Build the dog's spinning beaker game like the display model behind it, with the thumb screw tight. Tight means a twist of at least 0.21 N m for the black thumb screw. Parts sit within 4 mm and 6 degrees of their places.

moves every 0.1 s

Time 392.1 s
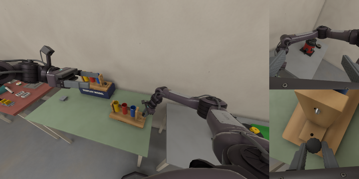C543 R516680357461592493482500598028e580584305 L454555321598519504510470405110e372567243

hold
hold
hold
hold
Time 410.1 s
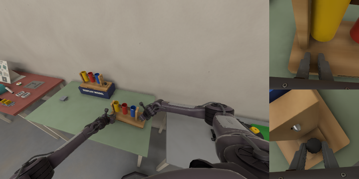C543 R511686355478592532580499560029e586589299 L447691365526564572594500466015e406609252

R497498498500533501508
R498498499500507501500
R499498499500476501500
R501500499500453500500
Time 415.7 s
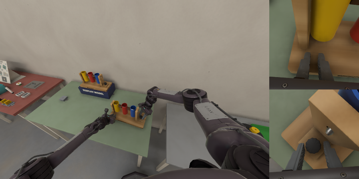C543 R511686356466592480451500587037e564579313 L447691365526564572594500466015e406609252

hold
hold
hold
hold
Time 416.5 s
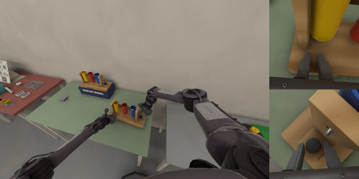C543 R511686355466592480451500587037e564579313 L447691365526564572594500466015e406609252

hold
hold
hold
hold
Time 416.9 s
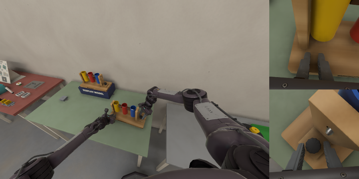C543 R511686355466592480451500587037e564579313 L447691365526564572594500466015e406609252

hold
hold
hold
hold
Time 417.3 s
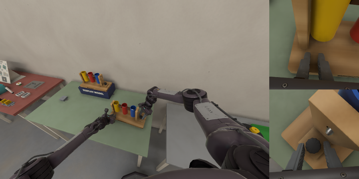C543 R511686355466592480451500587037e564579313 L447691365526564572594500466015e406609252

hold
hold
hold
hold
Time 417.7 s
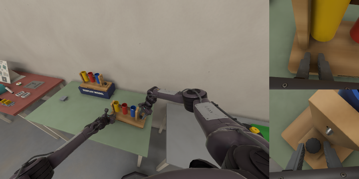C543 R511686356466592480451500587037e564579313 L447691365526564572594500466015e406609252

hold
hold
R500500498500501500488 L499504497
R500500498500505500500
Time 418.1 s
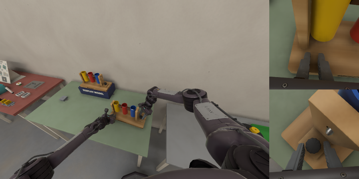C543 R511686356466592480451500587037e564579313 L447691365526564573594500466015e407609252

R500500497500522500500e523502492 L500505497
R500500497500541500500
R500499497500552500500
R500499497500556500500
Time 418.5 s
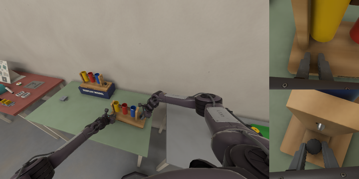C543 R510686355461592501502500600029e579582306 L447692365526563573594500466015e407609252

R500499497500557500500
R500499497500558500494
R499499497500558501500
R499499497500556501510
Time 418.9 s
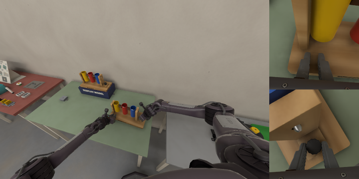C543 R510686355476592531578499563029e586588299 L448692365526563573594500466015e407609252

R499499497499537501508
R499499498499512501500
R500499499499482500500
R501499500500457500500
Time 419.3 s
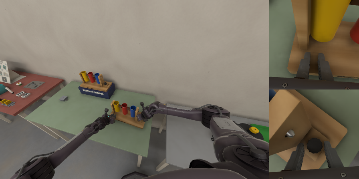C543 R510686354483592535589500545039e585591299 L448692366526563573594500466015e407609253

R501500501500445500500
R501500501500442500500
R499499501500442500500
R499499501500442500500
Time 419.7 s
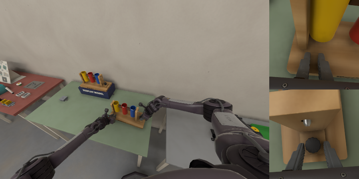C543 R510686355463592510525500597037e583584304 L447692366526563573594500466015e407609253

R498500500499442500500
R498500499499444500488
R499497500500463500500
hold
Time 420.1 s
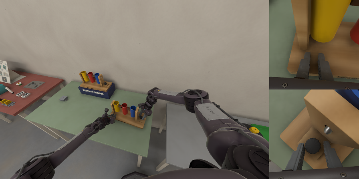C543 R511686355466592481452501588032e565580313 L448692365526563573594500466015e407609252

R500499498500516500500e516500495
R500499499501540500500
R500499499501552501500
R499499498500556501494
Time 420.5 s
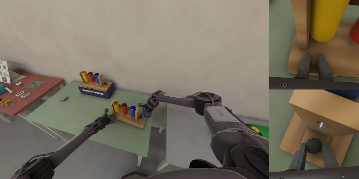C543 R510686355461592499497500600029e578581307 L447691365526563573594500466015e406609252

R499499498500558500500
R499499499499557500500
R498499499499557501500
R498499499500558501510
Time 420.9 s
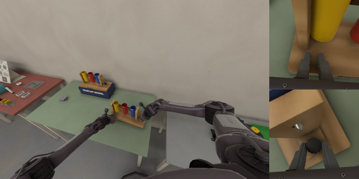C543 R511686355472592526567499574029e586587300 L447691366526563573594500466015e407609253

R498499499500542501508
R498499499500518501500
R499499499499488501500
R501500499499461500500
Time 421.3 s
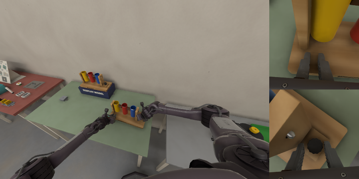C543 R510686354484592535591500542037e585590299 L448691366526563573594500466015e407609253

R502500501500446500500
R501500500500442500500
R500499500500442501500
R499499500500442501500
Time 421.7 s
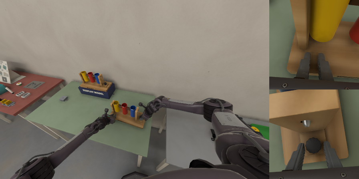C543 R510686355464592515540500592037e584584303 L447691366526563573594500466015e406609253

R499500500500442500500
R498500500500443500488
R498498500500458500500
R499497500
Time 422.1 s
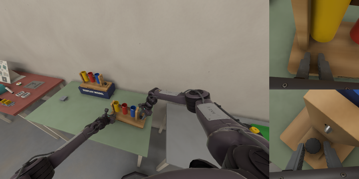C543 R510686355465592481453500588036e565579313 L448691365526563573594500466015e407609252

R501499497500510499500e508498499
R500499498501535500500
R500499498500550501500
R500499498500556501494
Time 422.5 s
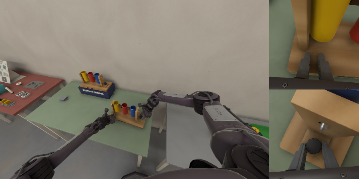C543 R510686355461592497493500600029e577581308 L447691365526563573594500466015e406609252

R500499498500558500500
R499499498499558500500
R499499498499558500500
R498499498500558501500
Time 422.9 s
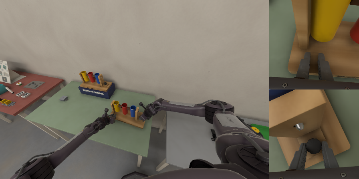C543 R511686355473592528572499570029e586587300 L447691366526563573594500466015e407609252

R498498498500547501510
R499498498500523501508
R499498499500494501500
R500499499499466501500
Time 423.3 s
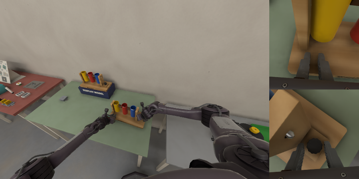C543 R510686354485592536591499540039e585590299 L448691366526563573594500466015e407609252

R502500500499449500500
R501500501500443500500
R500500501500442500500
R499499500500442500500
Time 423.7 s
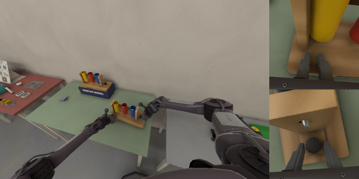C543 R510687355464592513533500594037e584584303 L447691366526563573594500466015e406609253

R498499500500442501500
R498500499499442500500
R499498500500453500500
R499497501500477500500
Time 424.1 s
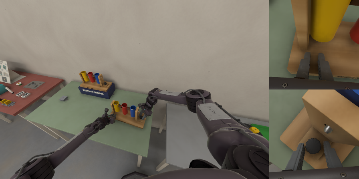C543 R511686355465592482455500589037e566579313 L448691365526563573594500466015e407609252

R500499498500494500500
hold
hold
hold
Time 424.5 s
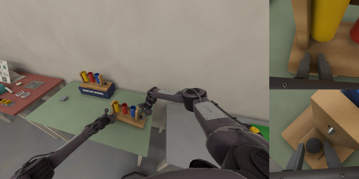C543 R511686355466592480450500587037e564579314 L447691365526563573594500466015e407609252

hold
R499500500
hold
hold
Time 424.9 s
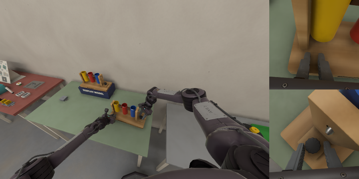C543 R511686356466592480450500587037e563579314 L448691365526563573594500466015e407609252

hold
hold
hold
hold
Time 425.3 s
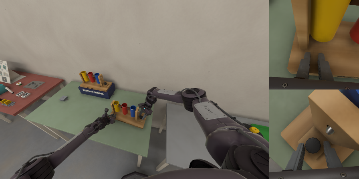C543 R511686356466592480450500587037e563579314 L447691365526563573594500466015e407609252

hold
hold
hold
hold
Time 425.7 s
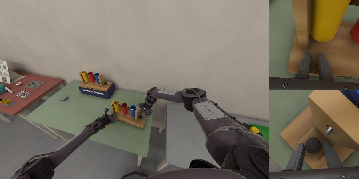C543 R511686356466592480450500587037e563579314 L447691365526563573594500466015e407609252

hold
hold
hold
hold
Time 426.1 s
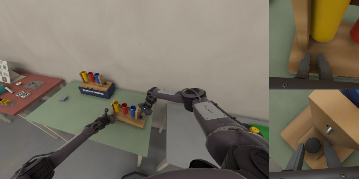C543 R511686356466592480450500587037e563579314 L447691365526563573594500466015e407609252

hold
hold
hold
hold
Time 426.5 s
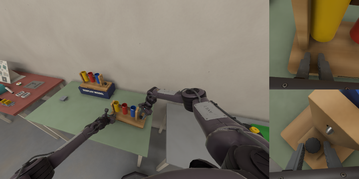C543 R511686356466592480450500587037e563579314 L447691365526563573594500466015e407609252

hold
hold
hold
hold
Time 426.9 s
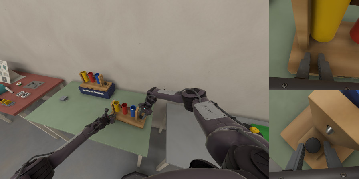C543 R511686356466592480450500587037e563579314 L447691365526563573594500466015e407609252

hold
hold
hold
hold
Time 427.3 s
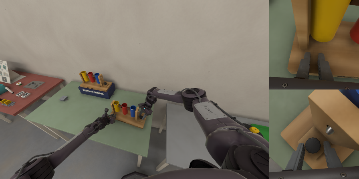C543 R511686356466592480450500587037e563579314 L447691365526563573594500466015e407609252

hold
hold
hold
hold
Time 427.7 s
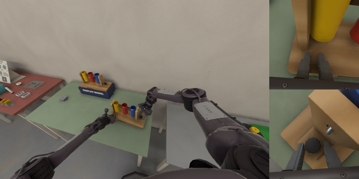C543 R511686356466592480450500587037e563579314 L447691365526563573594500466015e407609252

hold
R500499498500500500488
R500498497500505500500e504497501
R500499496500523500500e526500493
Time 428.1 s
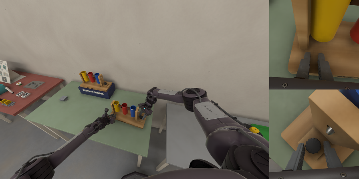C543 R511686355465592481453500588037e565578314 L448691365526563573594500466015e407609252

R500499497500542500500e543506483
R500499497500552500500
R500499497500556500500
R500498497500558500500
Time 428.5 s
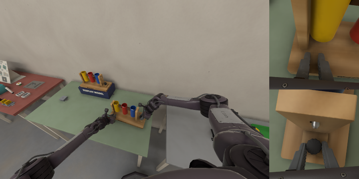C543 R510686355462592509523500597029e583582305 L447691365526563573594500466015e406609252

R499498497499558500494
R499498497499557501500
R499498498500556501510
R499498498500537501508
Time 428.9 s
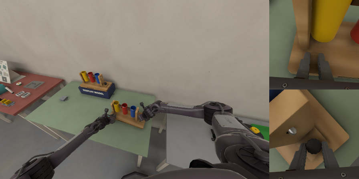C543 R510686354483592535589499545029e585589300 L448691365526563573594500466015e407609252

R499498499500512501500
R500498500500482500500
R501499500500457500500
R501500500499444500500
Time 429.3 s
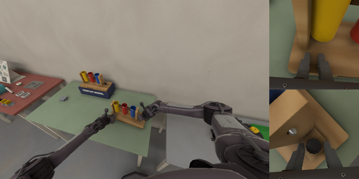C543 R510686354476592531579499561037e586587301 L447692366526563573594500466015e407609253

R501500501499441500500
R499500501500441501500
R499500500500441501500
R499500499500442500500
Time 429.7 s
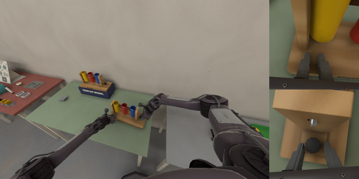C543 R511687355461592500502500600037e579581307 L447691366526563573594500466015e407609252

R498499500500444500488
R498498500500462500500
R499497500500487500500
R501500497500516500500e516500496
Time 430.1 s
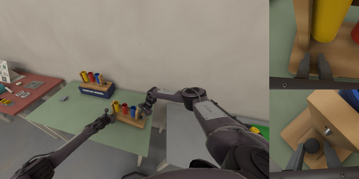C543 R511686355466592480449501586037e564578314 L448691365526563573594500466015e407609252

R502500496500540500500
R500499499501552500500
R499499499500557500500
R499499499500559500494
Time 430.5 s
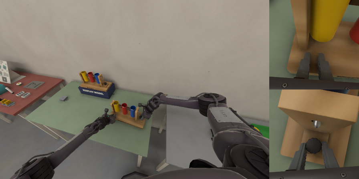C543 R510686354462592506517500599029e581581306 L447691365526563573594500466015e406609252

R499498499500559501500
R498498499500558501500
R498498499500558501510
R498498499500543501508
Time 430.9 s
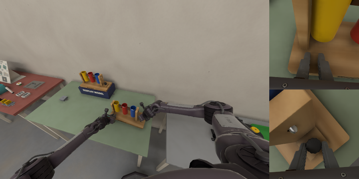C543 R510686354482592534587499549029e585588300 L447691366526563573594500466015e407609252

hold
R499498500500488501500
R500499500500461501500
R502500500500445500500
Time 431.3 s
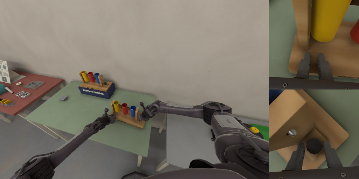C543 R510686354477592532581500558037e586587301 L447691366526563573594500466015e407609253

R501500501500441500500
R500500500500441500500
R499500500499442500500
R498499500499442500500
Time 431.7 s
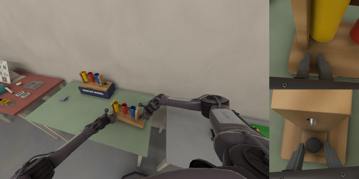C543 R511687355461592502507500600037e580581307 L447691366526563573594500466015e406609253

R498499499500442500488
R499498500500457500500
R499497500500482500500
R501499498500510500500e509498498
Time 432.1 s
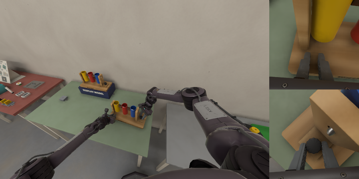C543 R511686355467592479449501586029e564578314 L448691365526563573594500466015e407609252

R500499498501536500500
R500499498501551500500
R499499498500556501494
R499499498500558501500
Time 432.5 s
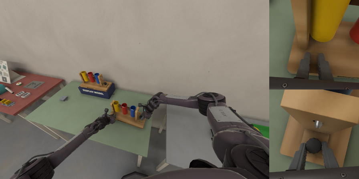C543 R510686355461592505513500599029e581580306 L447691365526563573594500466015e406609252

R499499498500559500500
R498499498499559500500
R498499498499558501500
R498498498500547501510
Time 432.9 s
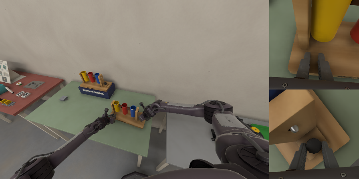C543 R511686354480592533585499553029e585587301 L447691366526563573594500466015e407609252

R498498499500523501508
R499498499500494501500
R500499500500466501500
R500499500500448501500
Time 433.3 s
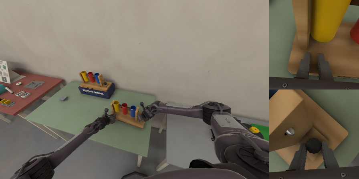C543 R510686354479592533584500555029e585587301 L447691366526563573594500466015e407609253

R500499500500442500500
R500499500500441500500
R500499500500441500500
R499500500500441500500
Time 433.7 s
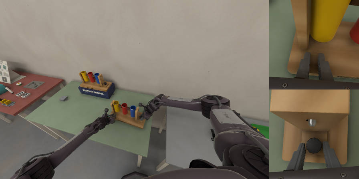C543 R510686355461592504511501599037e581581306 L447691366526563573594500466015e406609252

R499500500500442500500
R500498501501453500500
R500497501501476500500
hold
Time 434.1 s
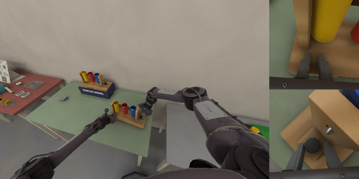C543 R511686355466592479448500586037e564577314 L448691365526563573594500466015e407609252

hold
hold
hold
hold
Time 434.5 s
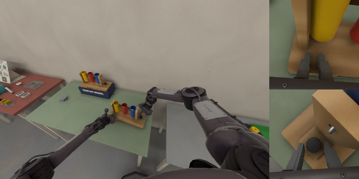C543 R511686355466592479448500585037e563577314 L447691365526563573594500466015e406609252

hold
hold
hold
hold
